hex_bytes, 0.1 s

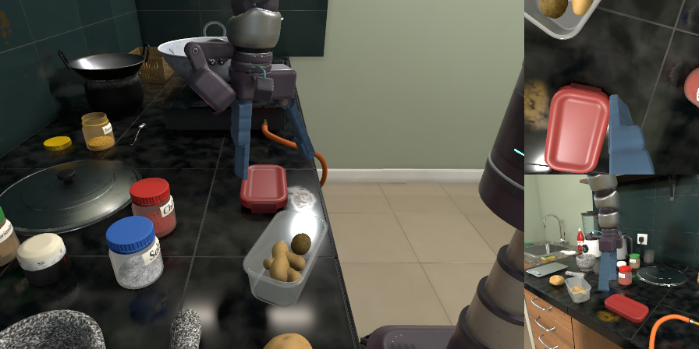R -32 313 549, -8 100 -1, -92 -8 -38, 116. Camera 1236, 0 51 86, 100 0 0

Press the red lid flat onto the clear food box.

6EE7F981C7C381D928000
